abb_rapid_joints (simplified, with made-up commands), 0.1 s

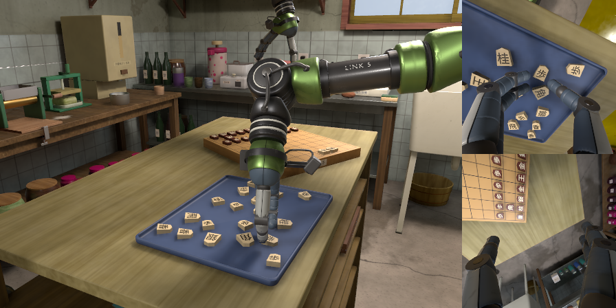R joints -1 56 31 5 -110 7, 744 -199 250, 26 0 -96, 96 -11 26, 126, tips 0 -75 146, 12 74 147, -12 74 147. L joints 23 -1 82 -40 -84 -81, 384 427 33, 1 0 -100, -45 89 -1, 27, tips 0 22 145, 12 -22 146, -12 -22 146. Torso joints 805. Base. Camera 81 911 349, 58 -75 -31, -79 -61 -1
T_ROB_R: MoveAbsJ [-1.1,55.6,30.6,5.0,-110.4,7.5], v10, fine, tool0;
T_ROB_R: g_MoveTo 126.1;
T_ROB_R: Set_thumb [0.0,-74.9,145.6];
T_ROB_R: Set_index [11.5,73.7,146.7];
T_ROB_R: Set_middle [-11.5,73.6,146.7];
T_ROB_L: MoveAbsJ [23.5,-1.5,82.1,-39.8,-84.2,-80.9], v10, fine, tool0;
T_ROB_L: g_MoveTo 27.4;
T_ROB_L: Set_thumb [0.0,22.5,145.3];
T_ROB_L: Set_index [11.5,-22.2,146.2];
T_ROB_L: Set_middle [-11.5,-21.7,146.5];
Set_torso [804.8];
Set_base [0.0,0.0,0.0];

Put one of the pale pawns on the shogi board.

T_ROB_L: MoveAbsJ [23.3,-0.9,79.2,-40.0,-82.3,-79.6], v150, fine, tool0;
T_ROB_L: g_MoveTo 26.6;
T_ROB_L: Set_thumb [0.0,22.1,145.5];
T_ROB_L: Set_index [11.5,-22.0,146.4];
T_ROB_L: Set_middle [-11.5,-22.0,146.6];
Set_base [0.0,-0.1,0.0];
